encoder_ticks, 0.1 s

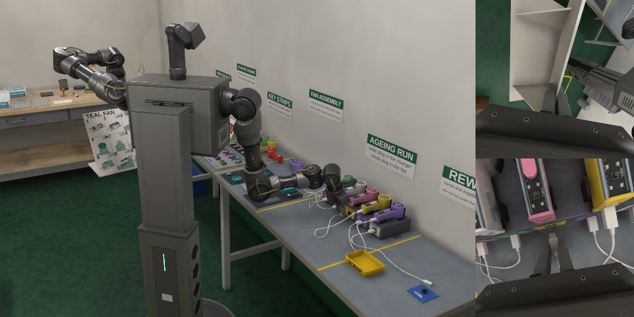R joints 9 1 67 102 17 -88 -39, 283 -636 846, 24 -25 -94, -73 -68 0, 15. L joints 142 69 -137 116 -83 46 -88, 333 417 1197, -31 -39 -86, -54 -67 50, 3. Torso joints 872. Base. Camera -1430 -696 1782, 88 28 -38, 30 -96 -1
2154,2056,2813,3214,2242,1052,1607,15,3660,2835,486,3370,1099,2567,1051,3,872,0,0,2048

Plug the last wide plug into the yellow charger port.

2161,2062,2817,3187,2239,1071,1606,0,3660,2835,485,3367,1097,2570,1048,0,872,0,0,2048
